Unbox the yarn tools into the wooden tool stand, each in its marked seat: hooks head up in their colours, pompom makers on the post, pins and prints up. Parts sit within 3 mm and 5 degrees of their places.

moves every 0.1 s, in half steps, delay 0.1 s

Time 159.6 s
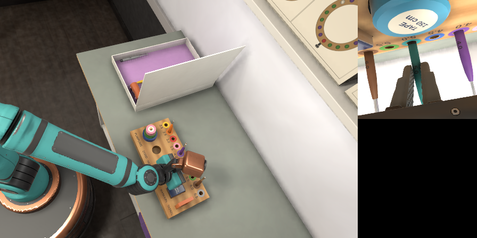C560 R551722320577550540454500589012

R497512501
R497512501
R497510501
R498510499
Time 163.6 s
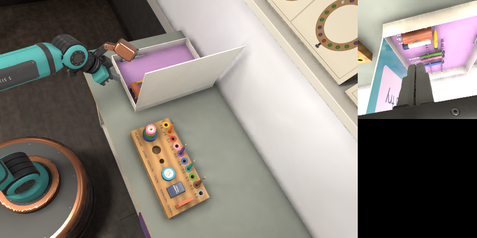C560 R476699397553581526455501589000

R471534633472504541500
R476538629472504541500
R481542625472504541500
R488546620471504543500
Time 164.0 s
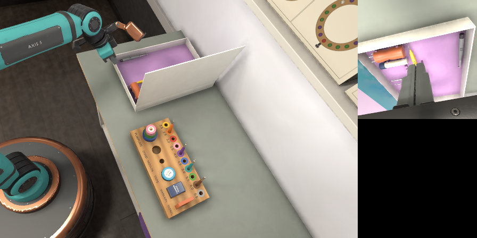C560 R471704419534594510457506590000

R493550616469504542500
R499556610469504542500
R502560605470504540500
R509566598470504540500
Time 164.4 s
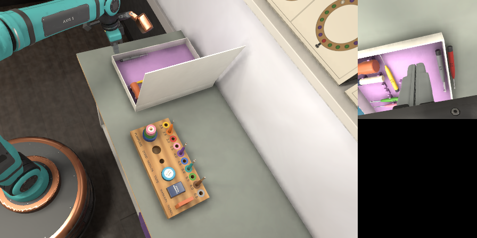C560 R470712439511599492457512590000

R514570587471504539500
R521570568473504535500
R526564549477504528500
R525552528483502523500
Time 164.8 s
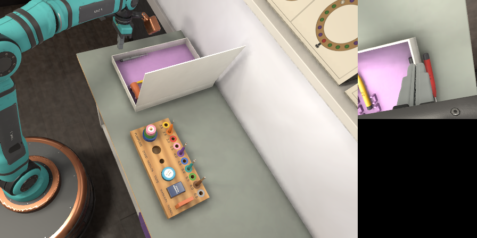C560 R471724455489596475456518588000

R522540514490502515500
R514524504495500508500
R506510499
hold
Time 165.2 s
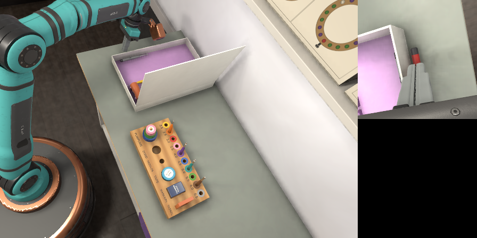C560 R475732459479592467455521587000

hold
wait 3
R502498497
hold
hold
